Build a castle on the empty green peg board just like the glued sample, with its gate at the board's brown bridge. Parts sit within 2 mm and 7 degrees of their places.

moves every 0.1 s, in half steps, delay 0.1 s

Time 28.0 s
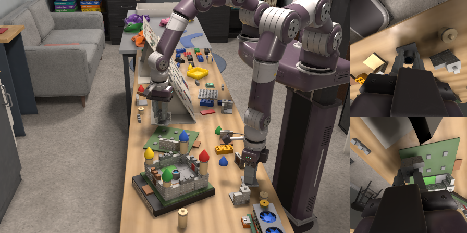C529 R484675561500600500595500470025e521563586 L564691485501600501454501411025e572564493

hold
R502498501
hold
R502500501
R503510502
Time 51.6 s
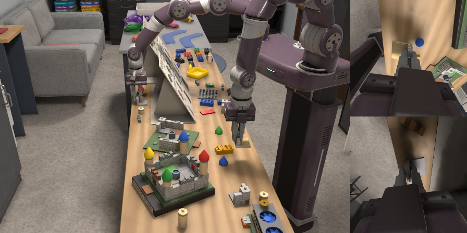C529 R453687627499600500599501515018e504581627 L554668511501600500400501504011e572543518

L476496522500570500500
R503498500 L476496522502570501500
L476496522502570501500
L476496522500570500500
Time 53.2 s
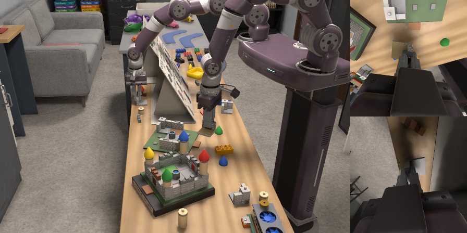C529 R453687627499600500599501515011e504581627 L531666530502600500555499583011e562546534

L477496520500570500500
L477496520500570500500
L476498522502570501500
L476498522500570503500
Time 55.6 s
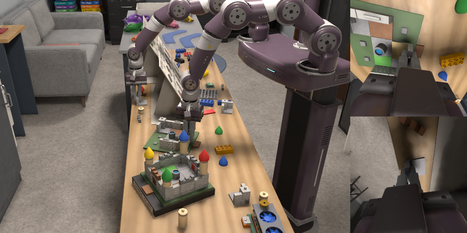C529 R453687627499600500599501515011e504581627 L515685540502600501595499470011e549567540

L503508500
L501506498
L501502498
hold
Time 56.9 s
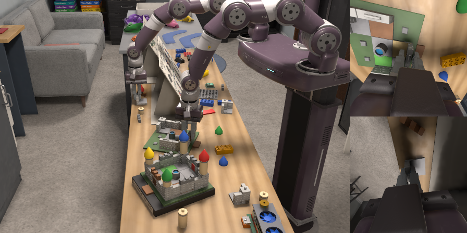C529 R453684627499600500599501515011e504578627 L514684540501600501595499470023e550566540

R504416472501506498500 L520434460498472499500
R502440441500510500500 L530456438500454500500
R504466410500514500500 L538478421500442500500
R507476386500518500500 L542492409498434499500
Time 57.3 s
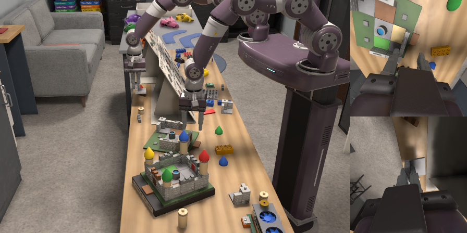C529 R453668621499600500599501511011e507566623 L518672533501600501599499490048e554554535

R515480375500520500500 L543496407500432497500
R523484374500520500500 L546498407498430499500
R534488377500520500500 L546498407498430499500
R540492379497520500500e510504460 L548498408498432499500e517494435
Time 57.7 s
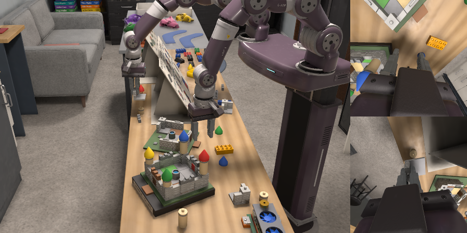C529 R456664595499600501600501497011e509564609 L527670514501600501592499539048e559551523

R546496381497520500500 L545496409498432499500
R552498383499520502500 L545498409498432499500
R559504387499518502500 L545500406498430499500
R560510392497518500500 L545502406498430499500
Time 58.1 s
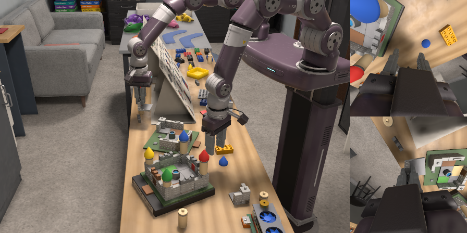C529 R465664569499600501598501481011e515564594 L536670494501600501561498579048e564550509

R554526413498516499500 L545508409498430499500
R539546442498510499500 L545514409497430500500
R523556470 L540516415497436500500
R509548492 L536516427498444499500
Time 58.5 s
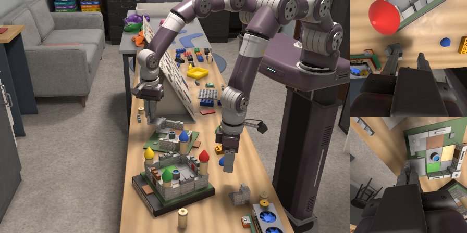C529 R477670550500600501596501471011e521569583 L545672474500600502514498599048e571553497

R502530501 L529512442498454499500
R500512503 L522506461498468499500
L514502478498482499500
R502498504 L506500492
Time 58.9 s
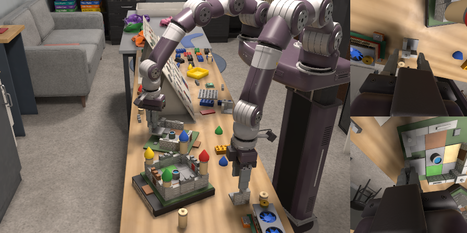C529 R477677549500600500596500471011e520575581 L551675461501600502480498598048e575557489

hold
L500498503499500502500
hold
hold
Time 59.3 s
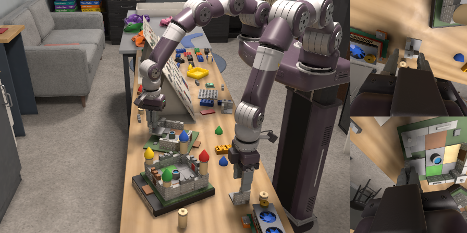C529 R477677549500600500596500471011e520575581 L552675460500600501477499597048e576558488

hold
hold
R501498506 L501498506
hold
hold
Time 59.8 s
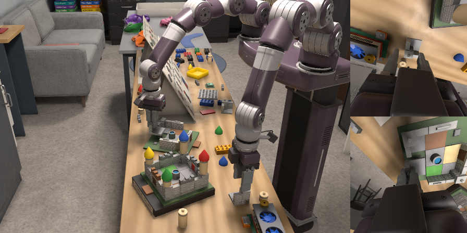C529 R477677549500600500596500471011e520575581 L552675460500600501477499597048e576558488

hold
R508510506
R514520508
R512522507501500498500
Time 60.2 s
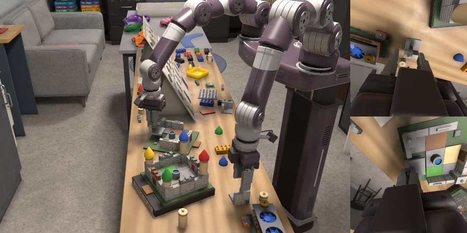C529 R478678549500600500596500471011e520575581 L552675460500600501477499597048e576558488

R508520506
R506514505
R505508504
R505506504
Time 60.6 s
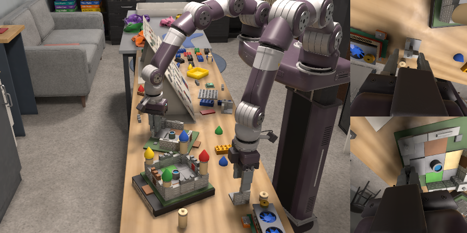C529 R480683550501600501596500471011e520578581 L551675460500600501477499597048e576558488

R503506502
R502506504
R502508504
hold
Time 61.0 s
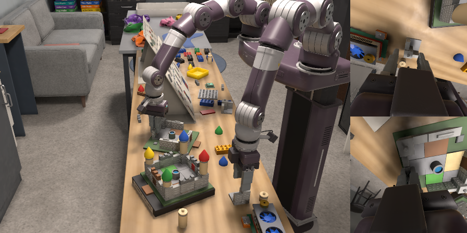C529 R480684550500600500596500471011e520579581 L552675460500600501477499597048e576558488

hold
hold
R500498503500500500500
hold
hold
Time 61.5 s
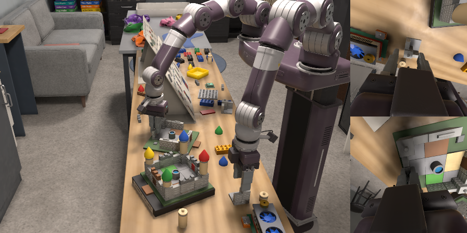C529 R480684550500600500596500471011e520579581 L552675460500600501477499597048e576558488

hold
R502500501500500500512
hold
hold
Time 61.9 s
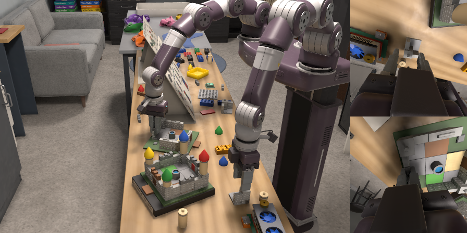C529 R480684550500600500596500471023e520579581 L552675460500600501477499597048e576558488

hold
R500496503 L500498503500500500492
R502480504 L502512504
R505460504499498502525 L502530504498500499500
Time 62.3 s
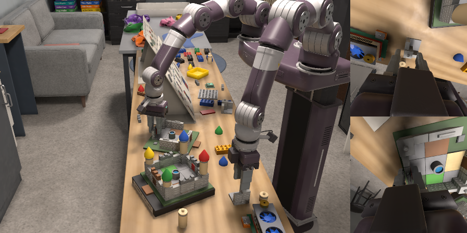C529 R480684550500600500596500471023e520579581 L551675460500600501477499597040e576558488

R511442506500486500500 L502542504
R520430513500470500500 L500548503500500500492
R530426520500452500500 L500540503
R540430526501438498500 L500526503
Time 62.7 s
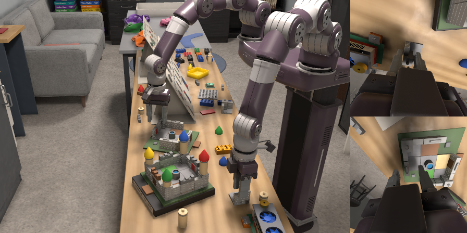C529 R483671552499600499599501486048e522567582 L552685461501600501477499597032e574565487

R546430533501430498500 L502512504
R548430537501428498500
R550430541502430497500
R551432542501430496500 L499498502500500500468
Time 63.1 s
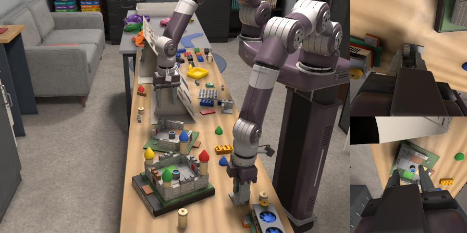C529 R492656559498600499593502536048e529550587 L552688461501600501477499597032e573569486

R551446545500430497500
R553462549501428498500
R555490553501428498500
R557518554502430497500
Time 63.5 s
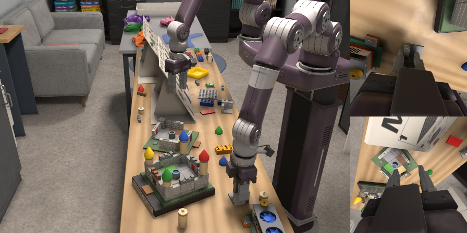C529 R503647568499600499563502578048e537536594 L551688461501600501477499597025e573569486

R559544558502430497500
R559558561501430498500 L502498501
R559562561500432500500
R559558561500434500500
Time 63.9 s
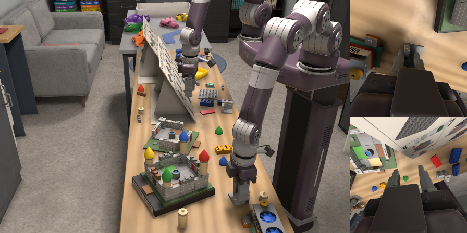C529 R515657580499600500515500599048e539536597 L551688461501600501477499597025e573569486

R549546551500448500500
R535532537501464498500
R520518520501480498500
R508506509500492500500
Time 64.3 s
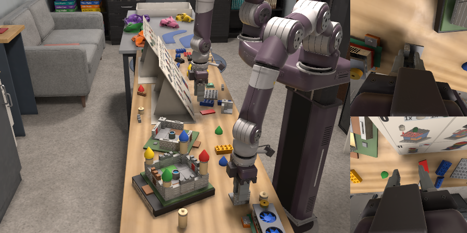C529 R524667589500600500480500598048e537541598 L552688461501600501477499597025e573569486

hold
hold
hold
hold
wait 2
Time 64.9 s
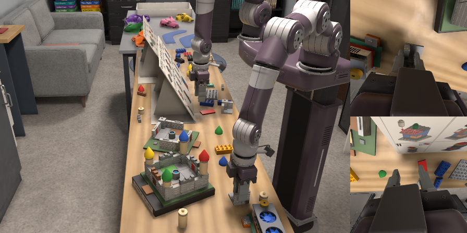C529 R525667590500600500478500598048e536542598 L552688461501600501477499597025e573569486

R500500500
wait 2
R500498503
L500490503
L500472503
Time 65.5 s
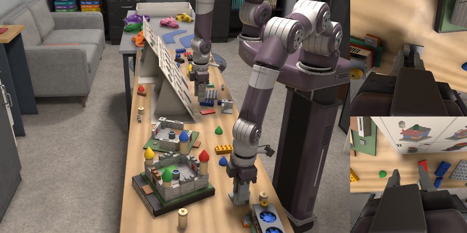C529 R524667590500600500478500598048e536542597 L552688461501600501477499597025e573569486

L500448503
L502420504
L501408511501506498500
L498418532501518498500
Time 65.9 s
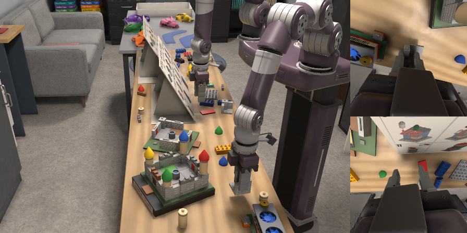C529 R524667590500600500478500598048e536542598 L551675461500600501477499597025e575560488

L496438558501532498500
L494452586500548500500
L491460604500560500500
L493464611501564498500
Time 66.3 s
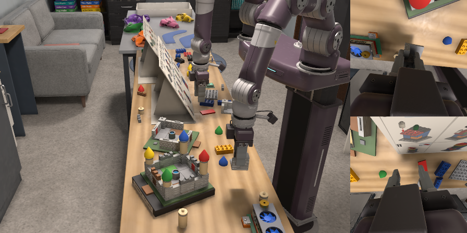C529 R524667590500600500478500598048e536542598 L550663475501600500505500600025e576546497

L494468599503558500500
L496476575502542501500
L498484549503526500500
L500492523503514500500
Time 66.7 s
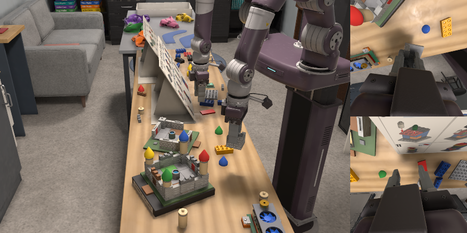C529 R524667590500600500478500598048e536542598 L549657493501600500541500591025e575537510

L501498506500504500500
L502500501
hold
hold
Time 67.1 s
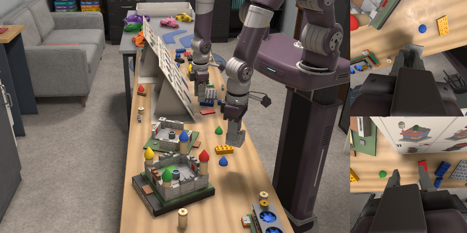C529 R524667590500600500478500598048e536542598 L549657495501600500544499590025e575536512

B500501498
B499503491
B499506479
B498510466
B497514454
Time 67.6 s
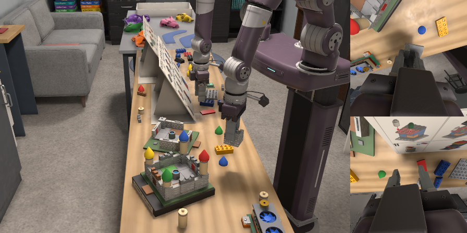C529 R525667592500600500481500598048e537542599 L547656496501600500546499589025e573536512

B497517444
B497519436
B496521429
B496522426
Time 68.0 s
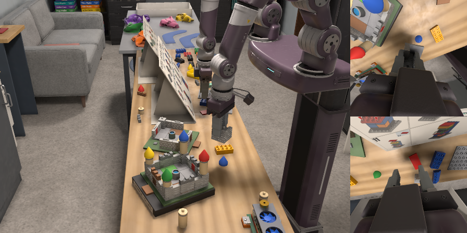C529 R530667600500600500497500600048e543542605 L536656502501600500560499580025e565536514

B497523423
B497523423
B496522425
B496521431
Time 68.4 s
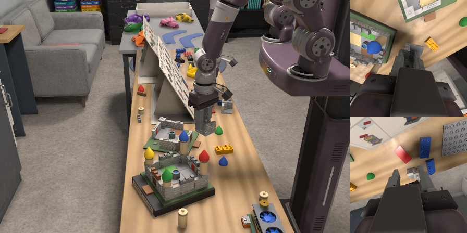C529 R540667611500600500520500598048e554542613 L523656514501600499577499564025e554536519

B497519438
B497516446
B497513456
B498510467
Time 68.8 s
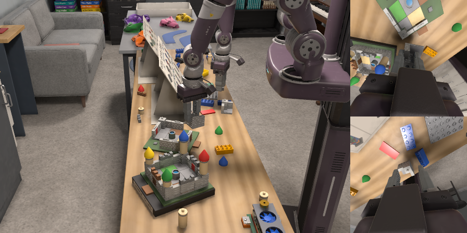C529 R550667617500600500538500592048e564542617 L515657525501600499587499548025e546536525

B499506479
hold
hold
R503500500500498500500 L500498503500502500500 B500500500
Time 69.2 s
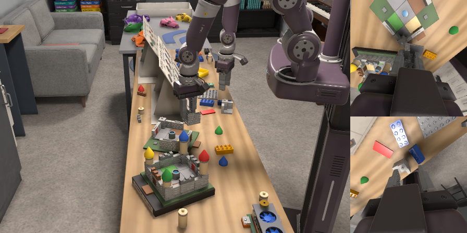C529 R553667619500600500545500589048e568542618 L512657530501600499591499542025e544536527

R508506493500490500500 L485502503500510500500
R513514483500480500500 L465506506500522500500
R518522473499470502500 L436512511502538501500
R520524470499466502500 L411518517502552501500
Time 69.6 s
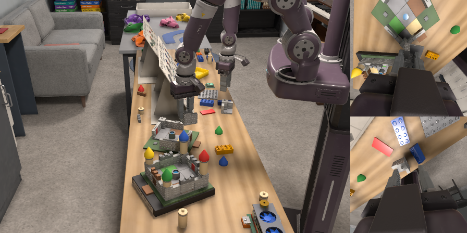C529 R555669618500600500538500593048e567543617 L509657531502600499594499535025e541538528

R518520476500470500500e485518481 L399522520500560500500
R512514484500480500500e483512487 L396524521500562503500
R509508492500490500500e485508493 L407528519500556503500
L428536515500544503500
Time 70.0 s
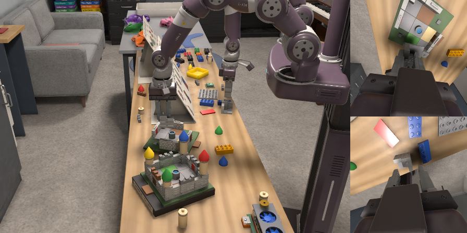C529 R558673613499600500517500598048e564547613 L488663535502600500600498493025e531551530

L457550510502526504500
L482560504503512502500
L494550501
L500534500
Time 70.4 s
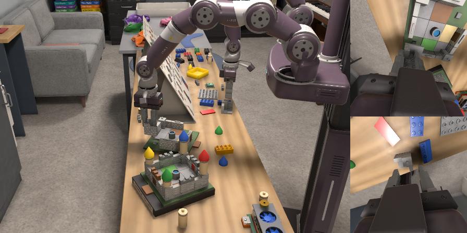C529 R558674612499600500516500599048e563547612 L477673537502600500596498471025e524565531

L503516500
hold
L503498500
hold
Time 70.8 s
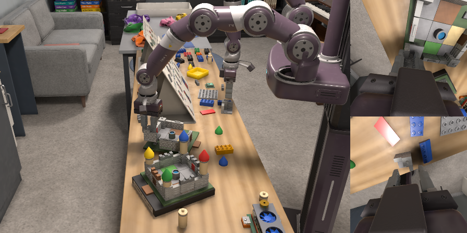C529 R558674612499600500516500599048e563547612 L477678537501600501596499471025e524569531

L502500501
L508510503
L514520505
L514522505
